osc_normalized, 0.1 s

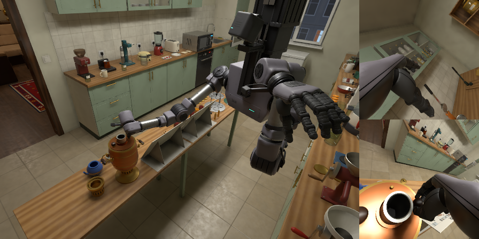R 596 -433 331, 0 1 -100, -45 -89 -1, 18, tips 14 31 123, 22 65 125, 5 64 125, -11 40 59, -27 38 54. L 511 433 867, 27 67 -69, -50 -51 -70, 96, tips 15 12 123, 26 -105 124, 5 -106 125, -16 -106 122, -40 -102 103. Base. Camera 923 541 1117, -50 -67 -55, -81 58 4

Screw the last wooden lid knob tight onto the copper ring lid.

[0.004, -0.001, 0.005, 0.005, -0.003, -0.019, 0.93, 0.000, 0.000, 0.000, 0.000, 0.000, 0.000, 0.000, 0.000, 0.000, 0.000, 0.000, 0.000, 0.000, 0.000, 0.000, 0.000, 0.000, 0.000, 0.000, 0.000, 0.000, -1.00, 0.000, 0.000, 0.000, 0.000, 0.000, 0.000, 0.000, 0.000, 0.000, 0.000, 0.000, 0.000, 0.000, 0.000, 0.000, 0.000, 0.000, 0.000]
